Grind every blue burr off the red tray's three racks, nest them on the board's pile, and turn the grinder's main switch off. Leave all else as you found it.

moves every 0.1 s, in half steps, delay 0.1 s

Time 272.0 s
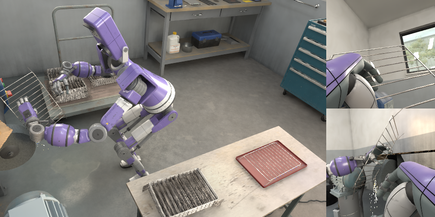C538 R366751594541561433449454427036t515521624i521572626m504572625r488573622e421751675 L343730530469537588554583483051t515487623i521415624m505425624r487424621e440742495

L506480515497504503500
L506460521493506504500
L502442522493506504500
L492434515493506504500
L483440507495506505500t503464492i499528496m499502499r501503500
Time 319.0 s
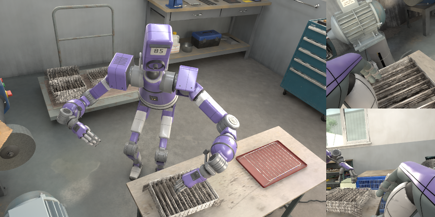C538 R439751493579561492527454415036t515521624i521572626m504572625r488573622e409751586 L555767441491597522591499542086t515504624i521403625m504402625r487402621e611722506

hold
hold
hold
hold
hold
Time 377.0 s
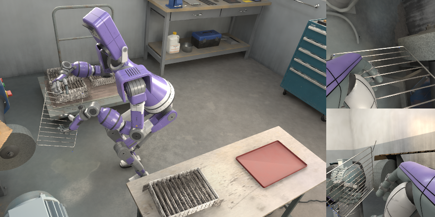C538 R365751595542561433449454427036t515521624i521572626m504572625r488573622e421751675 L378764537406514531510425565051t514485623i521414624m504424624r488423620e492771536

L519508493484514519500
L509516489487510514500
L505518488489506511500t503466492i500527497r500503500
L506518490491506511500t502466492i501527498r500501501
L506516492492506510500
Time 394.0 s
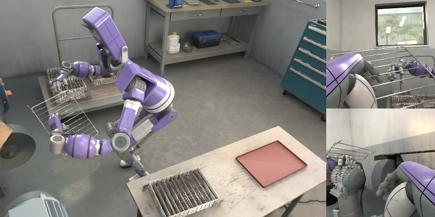C538 R365751595542561433449454427036t515521624i521572626m504572625r488573622e421751675 L391742513508559581564559450051t515486623i521414624m504425624r488424620e471737475

hold
hold
hold
hold
hold
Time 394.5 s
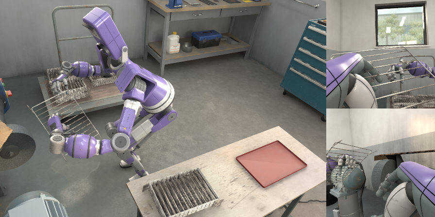C538 R365751595542561433449454427036t515521624i521572626m504572625r488573622e421751675 L391742513508559581564559450051t515486623i521414624m504425624r488424620e471737475

hold
hold
hold
hold
hold
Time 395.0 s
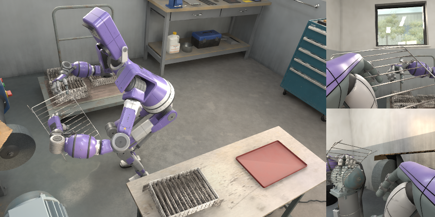C538 R365751595542561433449454427036t515521624i521572626m504572625r488573622e421751675 L391742513508559581564559450051t515486623i521414624m504425624r488424620e471737475

hold
hold
hold
hold
hold
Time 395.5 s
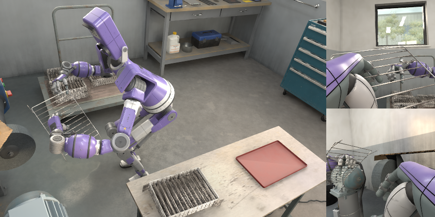C538 R365751595542561433449454427036t515521624i521572626m504572625r488573622e421751675 L391742513508559581564559450051t515486623i521414624m504425624r488424620e471737475

hold
hold
hold
hold
hold
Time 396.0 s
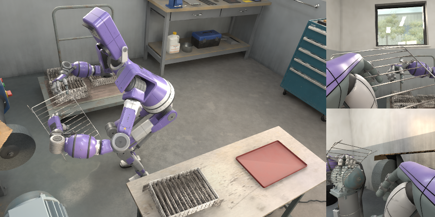C538 R365751595542561433449454427036t515521624i521572626m504572625r488573622e421751675 L391742513508559581564559450051t515486623i521414624m504425624r488424620e471737475

hold
hold
hold
hold
hold
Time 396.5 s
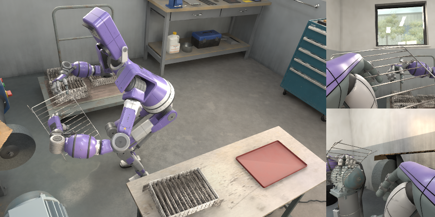C538 R365751595542561433449454427036t515521624i521572626m504572625r488573622e421751675 L391742513508559581564559450051t515486623i521414624m504425624r488424620e471737475

hold
hold
hold
hold
hold
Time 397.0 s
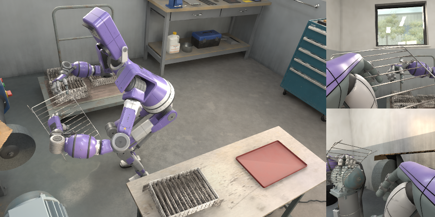C538 R365751595542561433449454427036t515521624i521572626m504572625r488573622e421751675 L391742513508559581564559450051t515486623i521414624m504425624r488424620e471737475

hold
hold
hold
hold
hold
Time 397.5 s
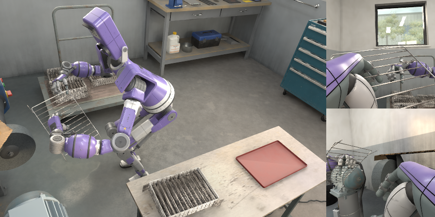C538 R365751595542561433449454427036t515521624i521572626m504572625r488573622e421751675 L391742513508559581564559450051t515486623i521414624m504425624r488424620e471737475

hold
hold
hold
hold
hold
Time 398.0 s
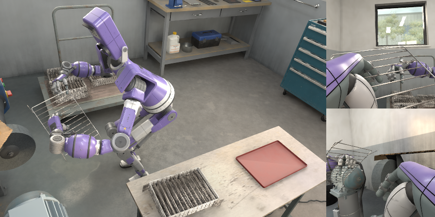C538 R365751595542561433449454427036t515521624i521572626m504572625r488573622e421751675 L391742513508559581564559450051t515486623i521414624m504425624r488424620e471737475

hold
hold
hold
hold
hold
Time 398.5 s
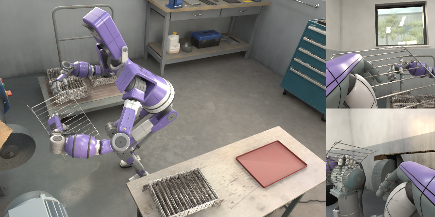C538 R365751595542561433449454427036t515521624i521572626m504572625r488573622e421751675 L391742513508559581564559450051t515486623i521414624m504425624r488424620e471737475

hold
hold
hold
hold
hold
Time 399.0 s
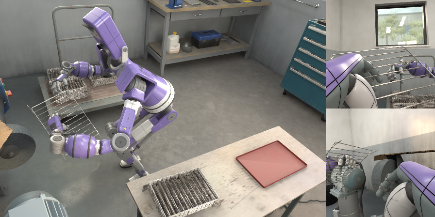C538 R365751595542561433449454427036t515521624i521572626m504572625r488573622e421751675 L391742513508559581564559450051t515486623i521414624m504425624r488424620e471737475

hold
hold
hold
hold
hold
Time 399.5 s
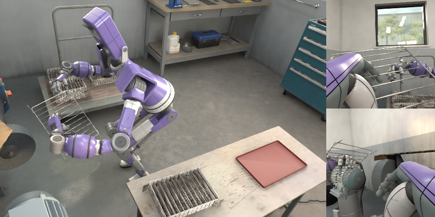C538 R365751595542561433449454427036t515521624i521572626m504572625r488573622e421751675 L391742513508559581564559450051t515486623i521414624m504425624r488424620e471737475

hold
hold
hold
hold
hold
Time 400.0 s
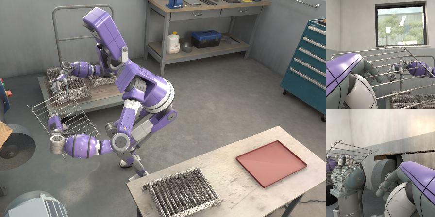C538 R365751595542561433449454427036t515521624i521572626m504572625r488573622e421751675 L391742513508559581564559450051t515486623i521414624m504425624r488424620e471737475

hold
hold
hold
hold
hold
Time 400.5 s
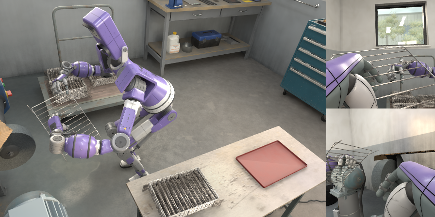C538 R365751595542561433449454427036t515521624i521572626m504572625r488573622e421751675 L391742513508559581564559450051t515486623i521414624m504425624r488424620e471737475

hold
hold
hold
hold
hold
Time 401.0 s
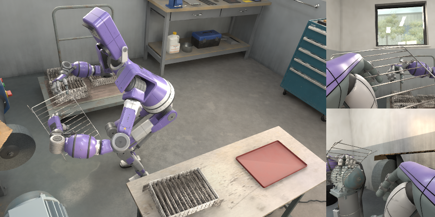C538 R365751595542561433449454427036t515521624i521572626m504572625r488573622e421751675 L391742513508559581564559450051t515486623i521414624m504425624r488424620e471737475

hold
hold
hold
hold
hold
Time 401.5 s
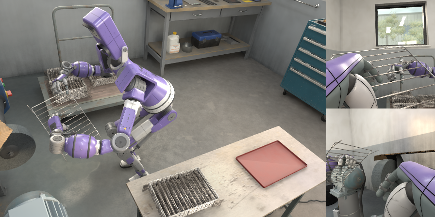C538 R365751595542561433449454427036t515521624i521572626m504572625r488573622e421751675 L391742513508559581564559450051t515486623i521414624m504425624r488424620e471737475

hold
hold
hold
hold
hold
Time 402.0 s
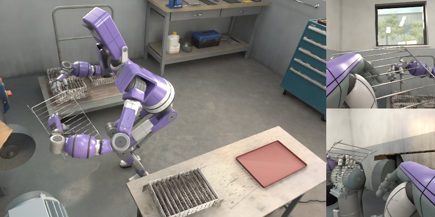C538 R365751595542561433449454427036t515521624i521572626m504572625r488573622e421751675 L391742513508559581564559450051t515486623i521414624m504425624r488424620e471737475

hold
hold
hold
hold
hold
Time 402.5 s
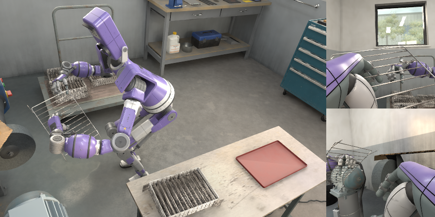C538 R365751595542561433449454427036t515521624i521572626m504572625r488573622e421751675 L391742513508559581564559450051t515486623i521414624m504425624r488424620e471737475

hold
hold
hold
hold
hold
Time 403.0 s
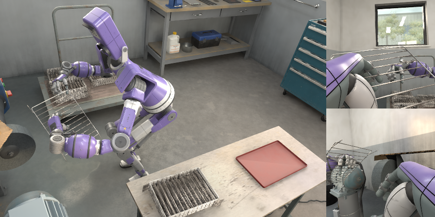C538 R365751595542561433449454427036t515521624i521572626m504572625r488573622e421751675 L391742513508559581564559450051t515486623i521414624m504425624r488424620e471737475

hold
hold
hold
hold
hold
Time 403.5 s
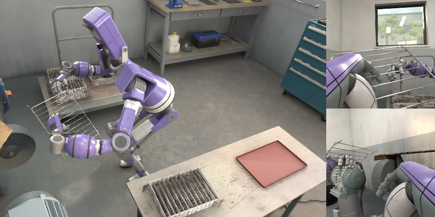C538 R365751595542561433449454427036t515521624i521572626m504572625r488573622e421751675 L391742513508559581564559450051t515486623i521414624m504425624r488424620e471737475

hold
hold
hold
hold
hold
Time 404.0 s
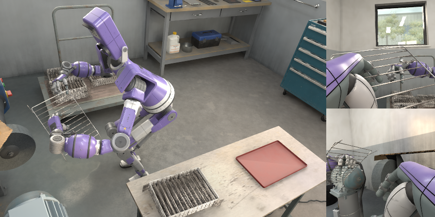C538 R365751595542561433449454427036t515521624i521572626m504572625r488573622e421751675 L391742513508559581564559450051t515486623i521414624m504425624r488424620e471737475

hold
hold
hold
hold
hold
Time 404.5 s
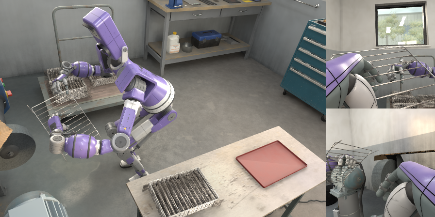C538 R365751595542561433449454427036t515521624i521572626m504572625r488573622e421751675 L391742513508559581564559450051t515486623i521414624m504425624r488424620e471737475

hold
hold
hold
hold
hold
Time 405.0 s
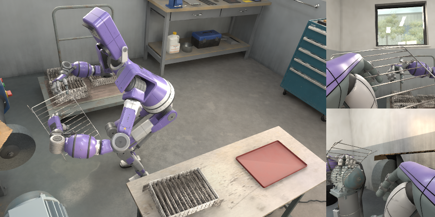C538 R365751595542561433449454427036t515521624i521572626m504572625r488573622e421751675 L391742513508559581564559450051t515486623i521414624m504425624r488424620e471737475

hold
hold
hold
hold
hold
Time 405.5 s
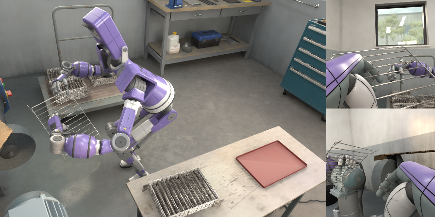C538 R365751595542561433449454427036t515521624i521572626m504572625r488573622e421751675 L391742513508559581564559450051t515486623i521414624m504425624r488424620e471737475

hold
hold
hold
hold
hold
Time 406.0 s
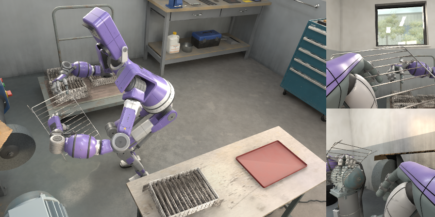C538 R365751595542561433449454427036t515521624i521572626m504572625r488573622e421751675 L391742513508559581564559450051t515486623i521414624m504425624r488424620e471737475

hold
hold
hold
hold
hold
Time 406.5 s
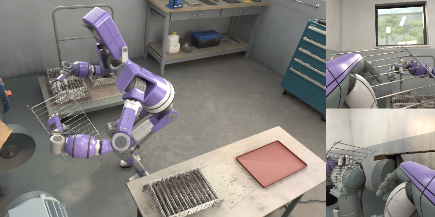C538 R365751595542561433449454427036t515521624i521572626m504572625r488573622e421751675 L391742513508559581564559450051t515486623i521414624m504425624r488424620e471737475

hold
hold
hold
hold
hold
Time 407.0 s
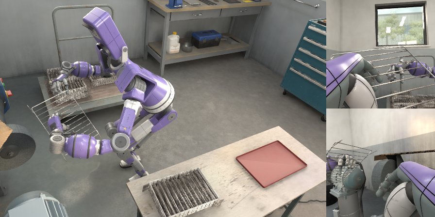C538 R365751595542561433449454427036t515521624i521572626m504572625r488573622e421751675 L391742513508559581564559450051t515486623i521414624m504425624r488424620e471737475

hold
hold
hold
hold
hold
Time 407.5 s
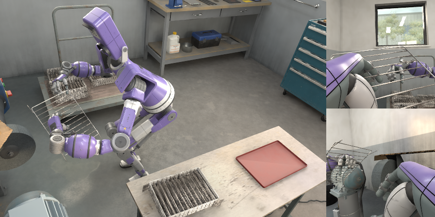C538 R365751595542561433449454427036t515521624i521572626m504572625r488573622e421751675 L391742513508559581564559450051t515486623i521414624m504425624r488424620e471737475

hold
hold
hold
hold
hold
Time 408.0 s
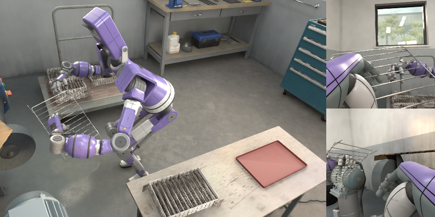C538 R365751595542561433449454427036t515521624i521572626m504572625r488573622e421751675 L391742513508559581564559450051t515486623i521414624m504425624r488424620e471737475

hold
hold
hold
hold
hold
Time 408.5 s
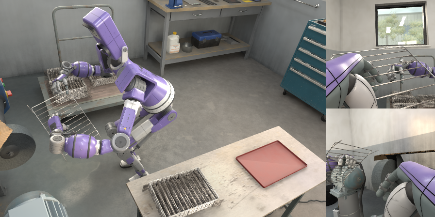C538 R365751595542561433449454427036t515521624i521572626m504572625r488573622e421751675 L391742513508559581564559450051t515486623i521414624m504425624r488424620e471737475

hold
hold
hold
hold
hold
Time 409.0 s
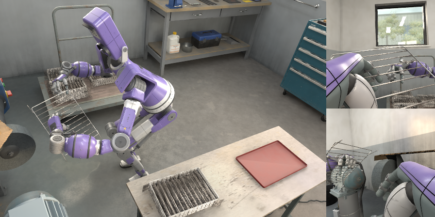C538 R365751595542561433449454427036t515521624i521572626m504572625r488573622e421751675 L391742513508559581564559450051t515486623i521414624m504425624r488424620e471737475

hold
hold
hold
hold
hold
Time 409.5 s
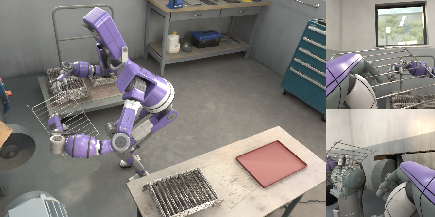C538 R365751595542561433449454427036t515521624i521572626m504572625r488573622e421751675 L391742513508559581564559450051t515486623i521414624m504425624r488424620e471737475

hold
hold
hold
hold
hold
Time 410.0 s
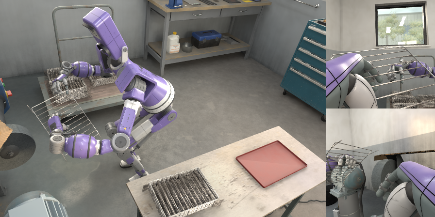C538 R365751595542561433449454427036t515521624i521572626m504572625r488573622e421751675 L391742513508559581564559450051t515486623i521414624m504425624r488424620e471737475

hold
hold
hold
hold
hold
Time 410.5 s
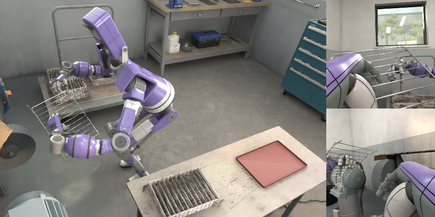C538 R365751595542561433449454427036t515521624i521572626m504572625r488573622e421751675 L391742513508559581564559450051t515486623i521414624m504425624r488424620e471737475

hold
hold
hold
hold
hold
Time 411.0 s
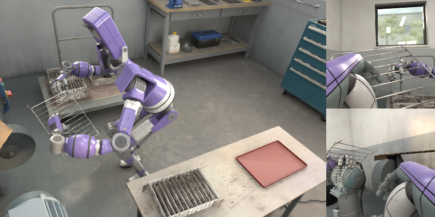C538 R365751595542561433449454427036t515521624i521572626m504572625r488573622e421751675 L391742513508559581564559450051t515486623i521414624m504425624r488424620e471737475

hold
hold
B500500501
B499502508
B498504518
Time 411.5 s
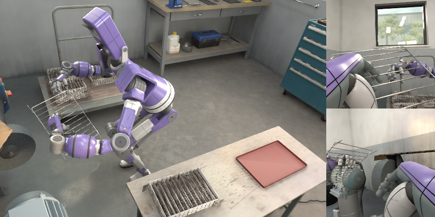C538 R365751594542561433449454427036t515521624i521572626m504572625r488573622e421751675 L391742513508559581564559451051t515486623i521414624m504425624r488424620e471737475

B497506529
Lt502465493m501502500 B497508539
B496510550
B494512558
B493513565
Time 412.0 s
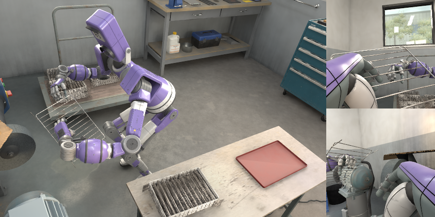C538 R369751579549561438458454422036t515521624i521572626m504572625r488573622e415751665 L403742501499559581569559458052t515486623i521414624m505425624r488424620e487737472

B493515572
B492516577
B492517581
B491517583
B491516583
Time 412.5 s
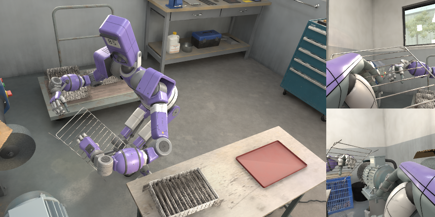C538 R384751544563561453480454413036t515521624i521572626m504572625r488573622e406751639 L438742478478559578577559477052t515486623i521414624m505425625r488424620e526737472

B491516584
Lt504465492r499503500 B492516581
B493516578
B493515573
B493514568
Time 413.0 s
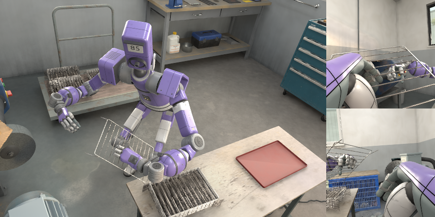C538 R411751512574561473506454411036t515521624i521572626m504572625r488573622e404751609 L481742464456559568581559501052t515486623i521414624m505425625r487424620e567737484

B494512558
Lr500502501 B495510550
B496508541
B497507531
B498504519
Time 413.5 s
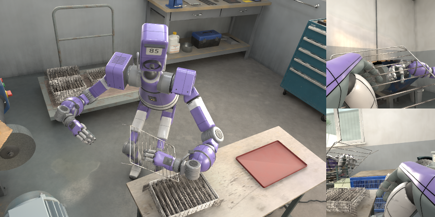C538 R434751495578561489524455414036t515521624i521572626m504572625r488573622e408751588 L513742462443559558579559517052t515486623i521414624m505425625r487423621e593737499

B500502509
hold
hold
hold
hold
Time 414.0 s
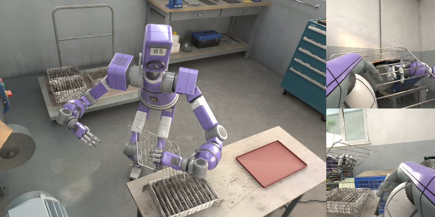C538 R439751492578561491526454415036t515521624i521572626m504572625r488573622e409751585 L518742462441559556578559520052t515486623i521414624m505425625r487423621e598737502

hold
hold
hold
hold
hold
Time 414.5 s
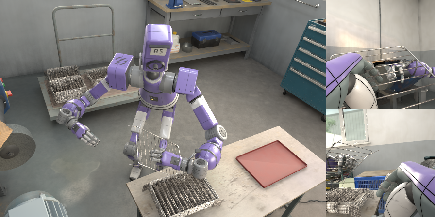C538 R439751492578561491526454415036t515521624i521572626m504572625r488573622e409751585 L518742462441559556578559520052t515486623i521414624m505425625r487423621e598737502

hold
Lr501504499
hold
hold
hold
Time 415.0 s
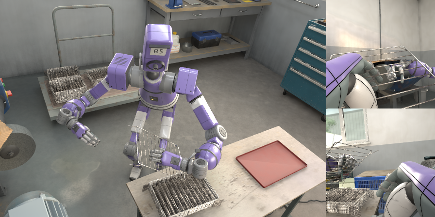C538 R439751492578561491526454415036t515521624i521572626m504572625r488573622e409751585 L519742462441559556578559520052t515486623i521414624m505425625r488424620e598737502

hold
hold
hold
hold
hold
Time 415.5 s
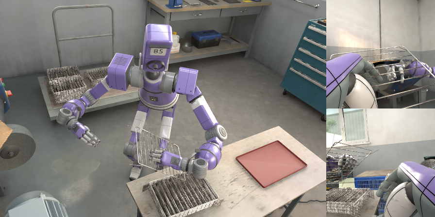C538 R439751492578561491526454415036t515521624i521572626m504572625r488573622e409751585 L519742462441559556578559520052t515486623i521414624m505425625r488424620e598737502

hold
hold
hold
hold
hold
